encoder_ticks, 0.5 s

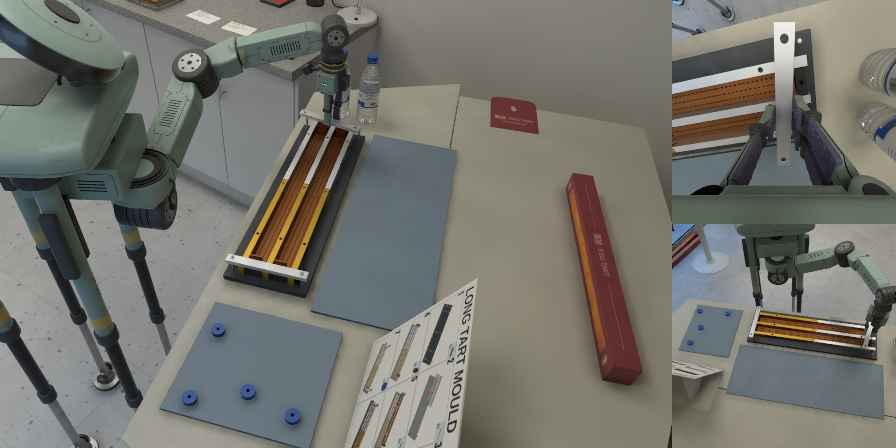R joints -83 114 82 73 68 104 -148, 642 386 97, 0 -1 -100, 45 90 -1, 20. Torso joints 605. Base. Camera 598 -910 933, 5 72 -69, 100 -1 5
1102,3342,2986,2881,2824,3226,365,20,605,0,0,2048

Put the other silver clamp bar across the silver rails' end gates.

1134,3340,3026,2802,2842,3217,293,0,605,0,0,2048
